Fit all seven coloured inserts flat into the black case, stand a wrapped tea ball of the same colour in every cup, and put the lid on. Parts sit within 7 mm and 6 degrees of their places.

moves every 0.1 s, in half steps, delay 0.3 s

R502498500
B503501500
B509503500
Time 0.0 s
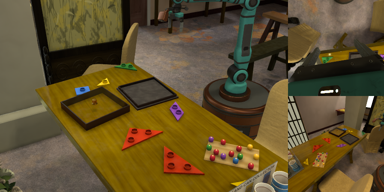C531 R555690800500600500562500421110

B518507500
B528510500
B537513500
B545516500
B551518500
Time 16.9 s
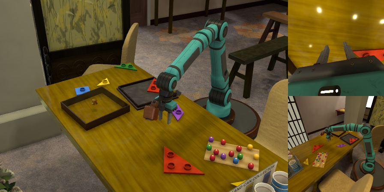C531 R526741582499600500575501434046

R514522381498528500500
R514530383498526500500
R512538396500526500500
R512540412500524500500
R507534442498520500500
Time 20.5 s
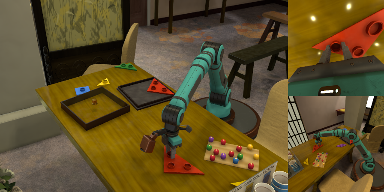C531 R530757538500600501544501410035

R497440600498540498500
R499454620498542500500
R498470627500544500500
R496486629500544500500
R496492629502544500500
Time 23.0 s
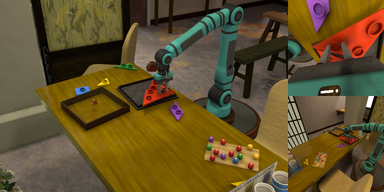C531 R527744669501600499407500462035

R500508508500504502500
R500508502
R502506500
R502504500
hold
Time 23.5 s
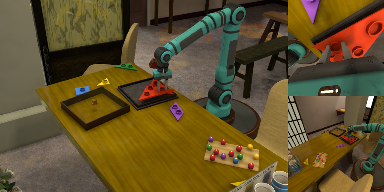C531 R527746677501600500403501476035

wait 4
R502498500
R502498498
hold
hold
hold
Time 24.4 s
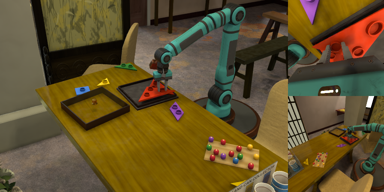C531 R527747677501600500403500476035

R502502502
R502508502
R502514502
R500518500
R500520500
R502520502
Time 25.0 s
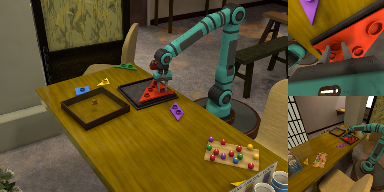C531 R527749677501600500403500476035

R504514501
R504510499
R504504499
R506502499
R504502501
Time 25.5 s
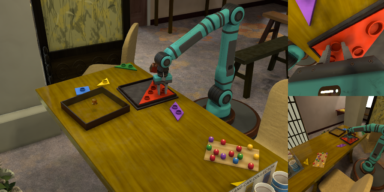C531 R527753677501600500403501476035

R504502499
hold
R502500500500500500511
hold
hold
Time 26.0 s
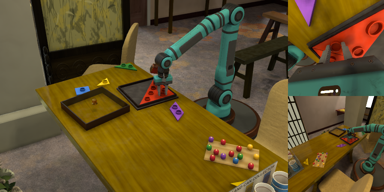C531 R527755677500600500403500476035

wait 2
R502488502
R502474500
R502452500
R505436493498500498500
R512424477
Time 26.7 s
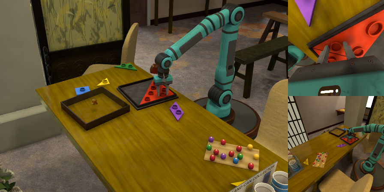C531 R528755676500600500403500476046

R522422455496498499500
R533428426496496499500
R545438404495496497500
R550458390495496497500
R553478384493496497500
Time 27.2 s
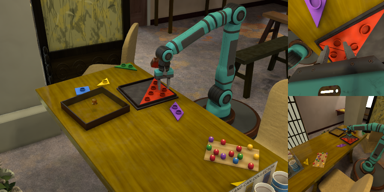C531 R529741673501600499403501476046

R553492384493496497500
R555498383493496497500
R555498383493496497500
R555498383491496496500
R553500384491496496500
